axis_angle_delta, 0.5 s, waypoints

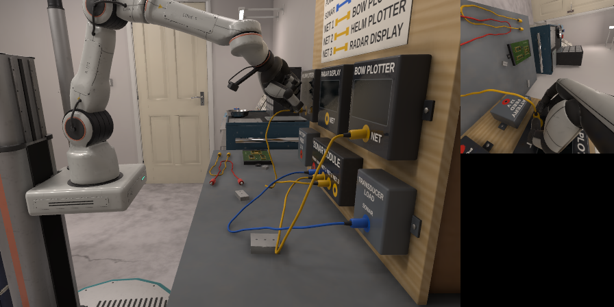R 715 -43 1086, 75 -11 -66, 4 99 -11, 2, tips 25 49 154, 26 81 156, 9 64 89, -14 62 79, -31 60 72. Base. Camera 448 -959 1175, 5 97 -23, 100 -5 -1

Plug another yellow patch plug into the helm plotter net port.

position: 0.8 -0.1 0.0; rotation: -0.34 -0.93 0.12 0.5; gripper: 0.0; thumb: 0.2 1.3 -0.5; index: 0.2 -1.1 -0.5; middle: 0.0 0.1 -0.1; ring: 0.0 0.0 0.0; little: 0.1 0.0 0.0
base: 0.0 0.0 0.0
